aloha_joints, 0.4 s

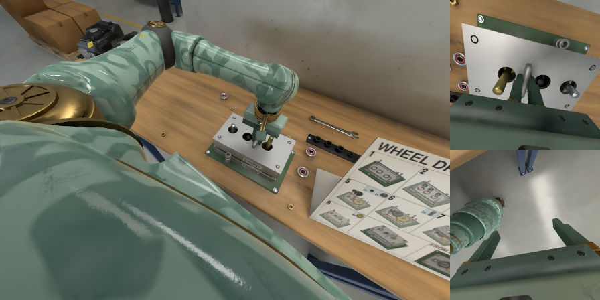R joints 170 37 108 132 30 10 -111, 121 -526 130, 0 -1 -100, 1 -100 1, 110. L joints 84 39 -92 117 111 -104 -61, 396 141 115, 0 0 -100, -14 99 0, 12. Torso joints 369. Base. Head 40 60. Camera 107 43 538, 38 32 -87, 64 -77 0
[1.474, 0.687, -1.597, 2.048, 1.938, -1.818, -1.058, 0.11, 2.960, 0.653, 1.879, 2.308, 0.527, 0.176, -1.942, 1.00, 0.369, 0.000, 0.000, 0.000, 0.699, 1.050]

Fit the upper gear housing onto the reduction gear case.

[1.472, 0.684, -1.600, 2.047, 1.937, -1.819, -1.060, 0.00, 2.961, 0.655, 1.877, 2.307, 0.526, 0.175, -1.943, 1.00, 0.369, 0.000, 0.000, 0.000, 0.698, 1.049]
